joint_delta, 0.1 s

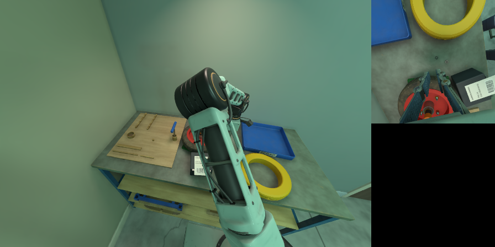R joints -43 46 -60 100 45 61 58, 532 9 1034, 1 -1 -100, -100 2 -1, 21. Torso joints 448. Base. Camera 3 151 1593, 74 14 -65, 19 -98 0

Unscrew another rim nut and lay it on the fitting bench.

R474558461441547555781500 B500500500
